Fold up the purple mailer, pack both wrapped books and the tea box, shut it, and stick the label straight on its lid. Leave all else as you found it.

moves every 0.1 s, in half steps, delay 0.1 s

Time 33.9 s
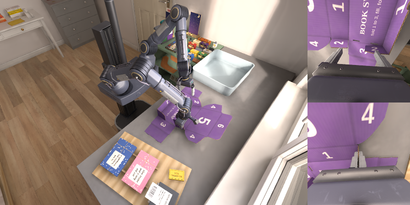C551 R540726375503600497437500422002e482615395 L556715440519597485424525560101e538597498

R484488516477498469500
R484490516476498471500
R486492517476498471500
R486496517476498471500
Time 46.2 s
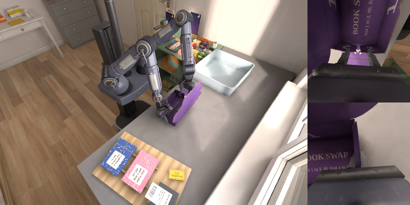C551 R519735391533590472436500423010e491609434 L554719441501600499423501564054e546605497

R503512497489500486500
R500510503497500497500
R497502503503500503500
R498500501503500503500
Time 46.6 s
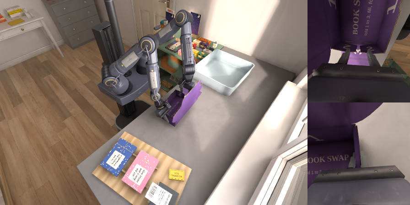C551 R520734391537587468436500423010e492610438 L554719441501600499423501564053e546605497

hold
hold
R501500502500502500490 L501480507501494502460
L510450512501484502460
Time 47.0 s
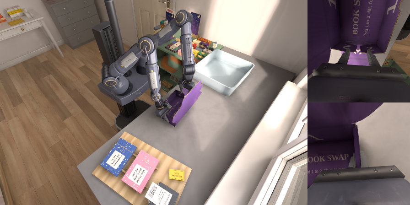C551 R520734391536588470436500423010e491609436 L554719442501600499423501564054e546605498

R498500501 L535448520498460501460
R497500500 L555468532498438501460
R502500493 L569488539501426502467
R512500483499498498500 L571494540500420500500
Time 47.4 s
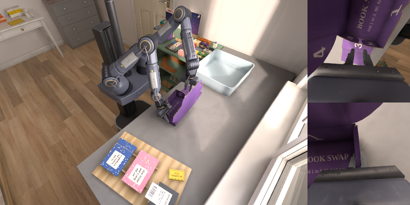C551 R520734391536588470435500424009e491609435 L562711447500600499407500536015e544601504

R523500468 L572502537500420500500
R532500458500498500500 L570510535500420500500
R542500447500496500500 L569526531502420499500
R545500442 L568542526502420499500
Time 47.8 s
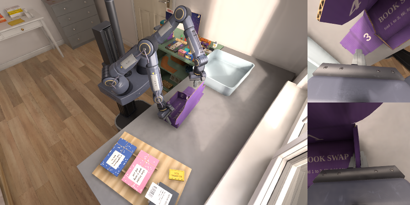C551 R526734384536589471437500422009e490609425 L577712455500600500402500480000e546603505

R542500444499498498500 L566560518500424500500
R539500450 L565574513500424500500
R529500463499498498500 L554570509500436500500
R518500475 L539554507500452497500
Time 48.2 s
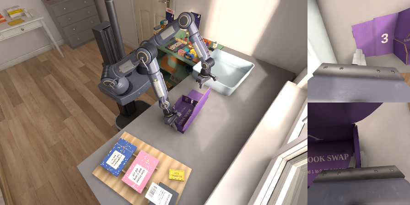C551 R534734375537589472439500421009e489611415 L589723458499600500423499436000e551610500

R508500488 L521528503500472497500
hold
L499498498
hold
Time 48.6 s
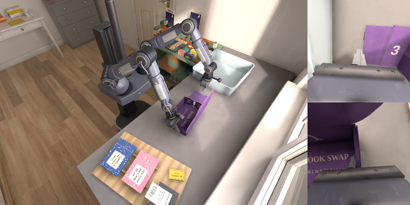C551 R537734372537589472439500421009e488612411 L595730459500600500440500420000e554616497

hold
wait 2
L496498501
hold
L497498500
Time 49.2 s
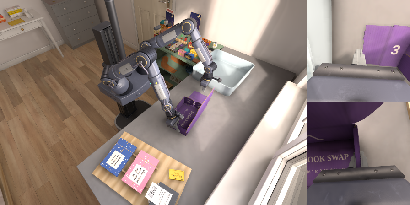C551 R537734372537589472439500421009e488612411 L595730459500600500439500421000e554616497

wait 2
L500520497498500501500
L503540495
L503542497
L499528498
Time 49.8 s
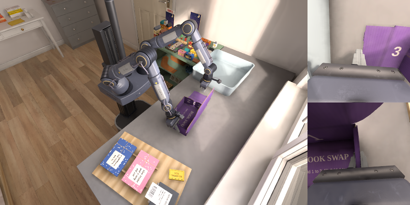C551 R536734372536589472439500421009e488612411 L595734458499600500439499421000e556619496

L495512497
L492504494
L490502488
L486498486
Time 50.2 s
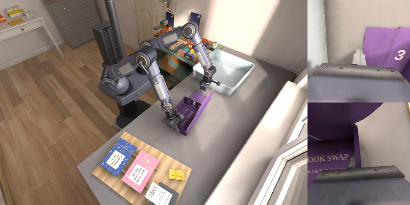C551 R536734372537589472439500421009e488612411 L595738458500600500439500420000e557621494

L487480487
L488458489
L486438483
L479432478
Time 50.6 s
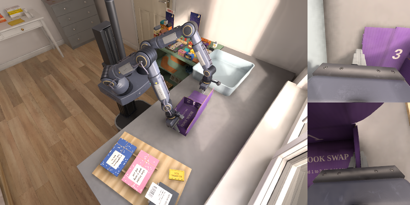C551 R536734371536589471439499421009e488612411 L594734456500600500439500420000e555619494

L472432469e478464508
L473438468
L492470494
L518508524
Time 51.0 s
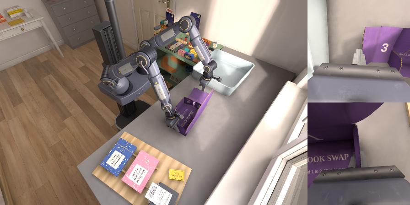C551 R536734371536589471439500421009e488612411 L591721451500600500439500421000e550611496

L528550537
L523572531
L508572516
L499560506
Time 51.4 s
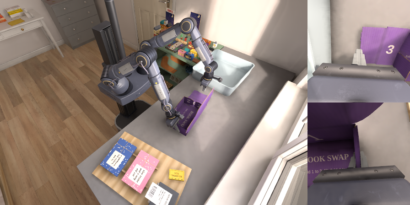C551 R536734372537589472439500421009e488612411 L595729457499600500439499421000e555616497

L493534495
L490508488
L487468485
L483440483
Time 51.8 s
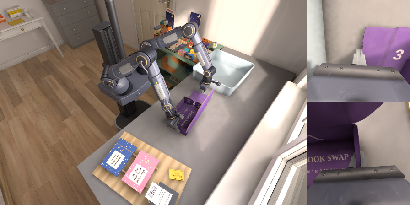C551 R536734372537589472439500421009e488612411 L595738457500600500439499421000e557621494

R500498503499500498500 L478422474
L473422468500500500522
R501498502 L464424460
L459428453500500500540
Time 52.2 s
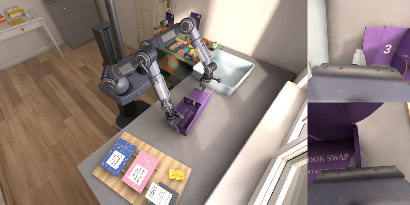C551 R536734372536589471438499421009e488612412 L592725453500600500439500421000e552613495

L459438453498500501540
L464446457498500501540
L465458461500500500536
L466468458498500501530
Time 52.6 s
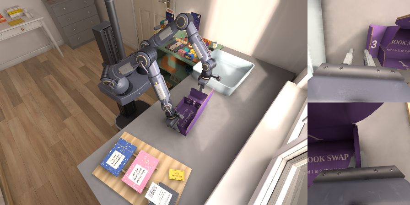C551 R536734371536589471439500421009e488612412 L585712444500600500439500421040e546606493

L461482452495500504500
L458496449491500508503
L455510446485500510500
L459520451482500512500
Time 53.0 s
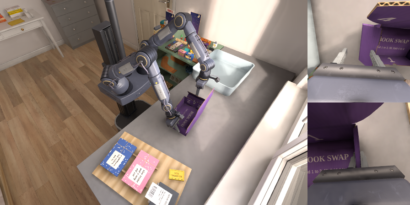C551 R536734372536589471439500421009e488612411 L577708434497600497439496421072e543605490

L461528452481500515500
L464534457485500513500
L468538464491500508500
L472542469497500503488
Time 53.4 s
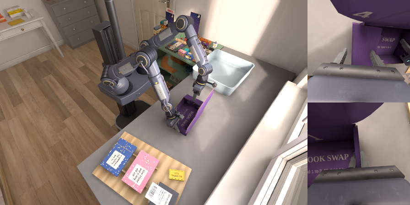C551 R536734372536589471439500421009e488612411 L570714424488598485440481422072e546609488

L475546476505500496500
L482548484511500491475
L486546496517500486500
L495542507520500483469
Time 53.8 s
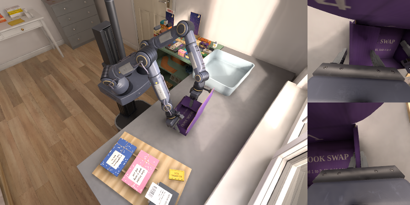C551 R536734372537589472439500421009e488612411 L565724419490599488440484422066e545614478

L500542513519500485500
L499544508512500490490
L498544507506500495497
L498540504502500499490
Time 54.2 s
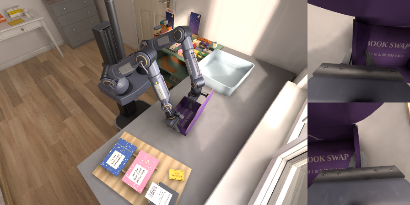C551 R536734372537589471439500421009e488612411 L565732420500600499439499421037e542618470

L502526506
L506510511500500500476
R497500500 L507496512
L509494514500500500461
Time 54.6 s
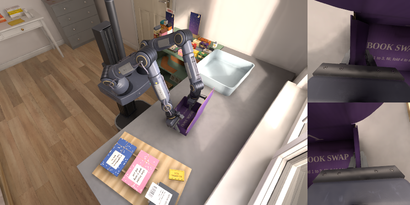C551 R537734372537588472439500421009e488612411 L566737421500600500439500421039e543620469

R496500498497500500500 L507496512
L505498509
L498496501
hold
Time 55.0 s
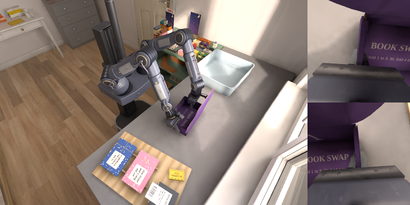C551 R536734372537588471439500421009e488612412 L567736423500600500439500421009e543619470

hold
hold
hold
L505496496488500489507
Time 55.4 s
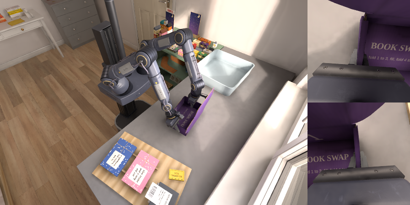C551 R536734372537588471439500421009e488612412 L567736423500600500439500421009e543619470

L511494491480500475500
L515496487473500468500
L517496486472498466507
L515498487472498466500
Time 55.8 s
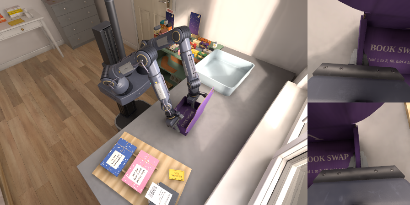C551 R537733371538588471439500421009e489612413 L570736422515598488439500421010e539615469

L514500489473500468500
L512504490476500468500
L511508491477498469507
L506510495482498478500
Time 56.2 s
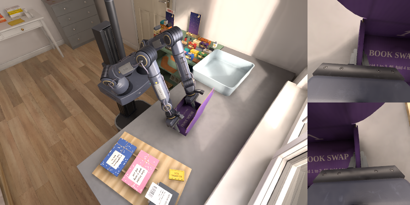C551 R536734372537588471439500421009e488612412 L573735419535590473439500421010e526612460

hold
L497512503499498498500
L495504504504498505500
L497500505
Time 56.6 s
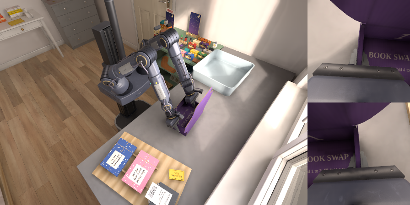C551 R536734372536589471439500421009e488612411 L573734418538587470439499421010e521613456

L497500503501500502500
L498500501
hold
R500500500499500498517 L500500500500498500516
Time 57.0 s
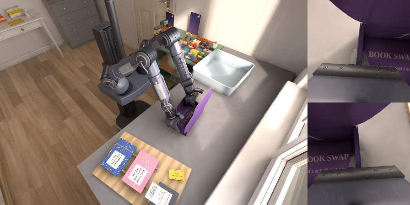C551 R536734372536589471439500421009e488612411 L573734419537588471439499421010e522612458

hold
hold
hold
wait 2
L498500501
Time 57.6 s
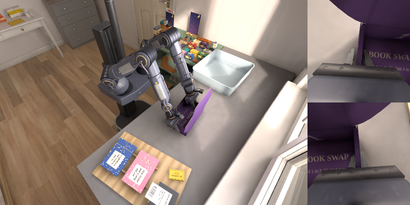C551 R536734372536589471439500421009e488612411 L573734419537588471439499421026e523612458

hold
hold
hold
R497496503 L497494503
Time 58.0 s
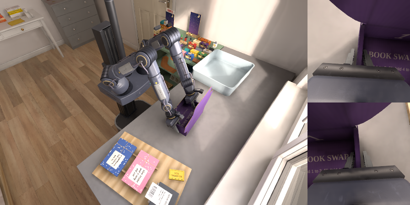C551 R536734372537589471439500421026e488612412 L573734419537588471439499420026e523612458

R486472511 L488470510
R474440522 L475440520
R462408529 L463408531498502501500
R455402527499496498500 L460404533499502506474
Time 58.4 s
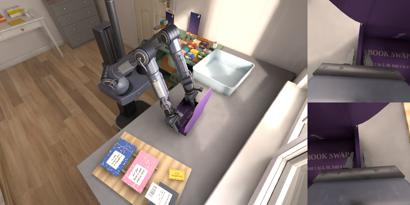C551 R533726374537588471439500421026e481602415 L570726421537588471439499420026e518603464

R452418508496490498500 L477432519498504520500
R452448485494484499500 L498472501495506532500
R453468471492480499500 L518490493495506538500
R444466463490476498540 L521492491493508545500e621550597
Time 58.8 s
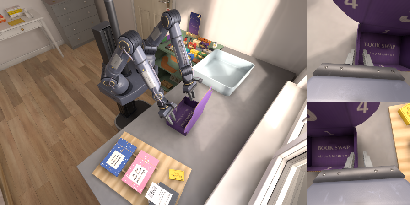C551 R524712375540587471444498417026e470593415 L566715424525592469438491422026e528597481

R423462454485468497540 L523492487492512559500e620578585
R409464443478460495540e400478451 L523492484488514564500
R399472441474454493540e409484459 L523492484489512559500
R392478441468452493540e425492466 L517492489492508543500
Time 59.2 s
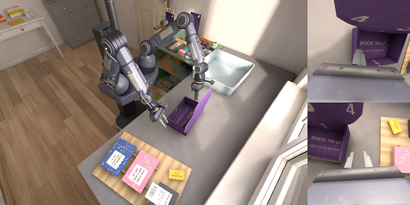C551 R508705364550582472467488406030e447587403 L571713421483591462442460429000e555615500

R389486447462454492540 L506496495495504522500
R390488451457456492540
R387490454452458493534
R386492456451462494500
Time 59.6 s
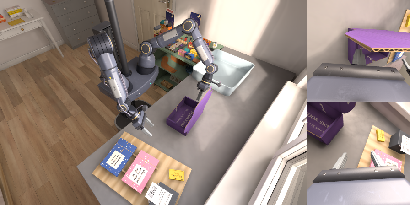C551 R488702354562572470493467406080e440587399 L573712420469586460447450432000e558620501

R382494460447464495500 L498500501500500500500
R383496465446468498500
R381498469445474499500
R379502476446476500500
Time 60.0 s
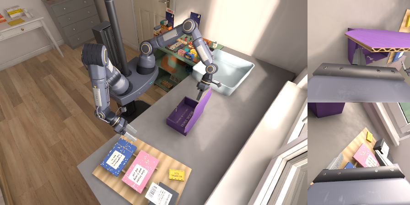C551 R465701345573558464514436425100e435593388 L573713420469586460447450432000e558620501

R378508484447480502500
R377516490450484505500
R378522494453486505500
R387524498455488506500e441588437
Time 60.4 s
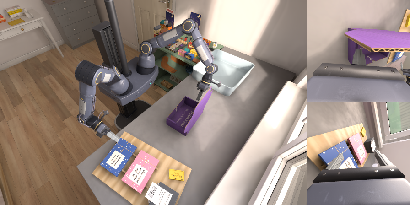C551 R437703341579543455525412459100e424610369 L573713420469586460447450432000e558620501

R405520501463490505500e442576455
R437514502475494505500e449544480
R467506501
R491500502497500500500
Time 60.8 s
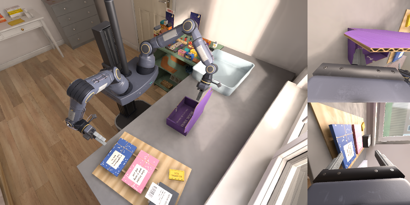C551 R421707340580535452529406481100e415620363 L573713420469586460447450432000e558620501

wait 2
L500498503
hold
L501498504
L501500504
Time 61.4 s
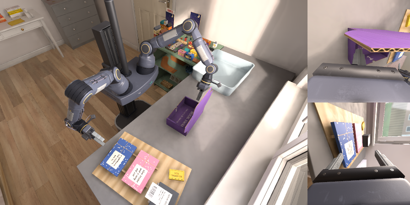C551 R420707340580534451529406482100e413621363 L573713420469586460447450432000e558620501

hold
hold
hold
R514532491498500501500
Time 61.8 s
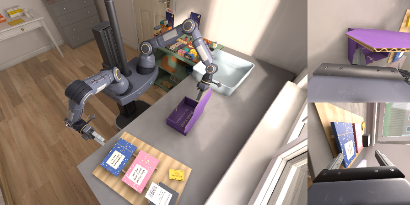C551 R420707340580534451529406482100e413621363 L573713420469586460447450432000e558620501

R530564483
R537574479
R530558483
R520532489
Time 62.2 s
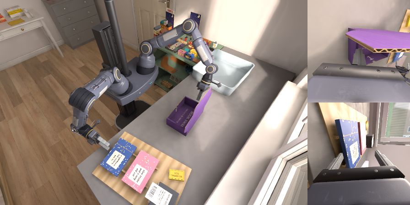C551 R426719337580534451529406483100e415629359 L573713420469586460447450432000e558620501

R515514493 L500498503
R515502493
R518500490
R520500489
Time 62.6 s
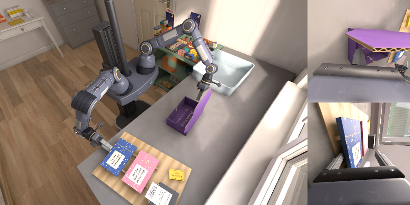C551 R429722334580535451530406482099e417632358 L573713421469586460447450432000e558620501

R520498489499500498460
R513498494499500498460
R506500498499500498460
hold
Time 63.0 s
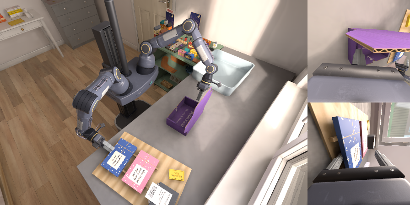C551 R432722333580534451530406483092e418631358 L573713420469586460447450432000e558620501

R497498503500500500460
R500496503500500500460
R500496503500500500460
R500498503500500500460
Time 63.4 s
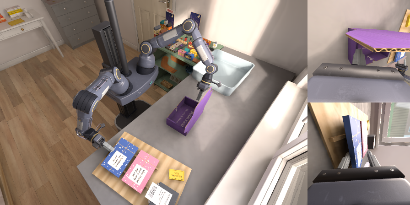C551 R432722333580534451529406483046e418632358 L573713420469586460447450432000e558620501

R498498501500500500461
hold
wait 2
R500496503
R500486503
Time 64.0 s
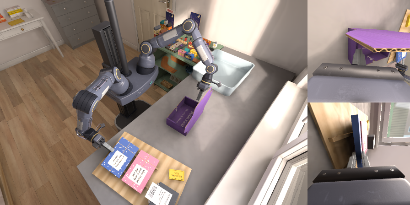C551 R432722333581534451529406483016e418632358 L573713420469586460447450432000e558620501

R500470503
R500444503
R500428503
R500444503e508456522
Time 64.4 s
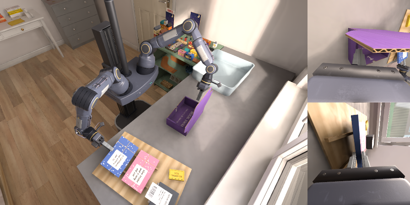C551 R432715333580535451530406482016e419622362 L573713420469586460447450432000e558620501

hold
hold
hold
R506468492504504502500
